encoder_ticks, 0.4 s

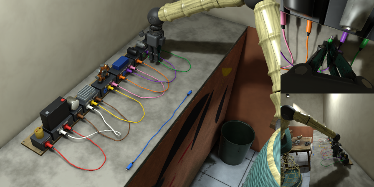R joints 146 42 -2 84 -39 -59 4, 744 -637 1066, 1 0 -100, -18 -98 0, 10. Torso joints 669. Base. Camera 286 649 2053, 28 -68 -67, -92 -39 0
3707,2523,2031,3003,1610,1378,2098,10,669,0,0,2048

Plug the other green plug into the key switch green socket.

3682,2518,2047,2970,1620,1367,2088,0,669,0,0,2048
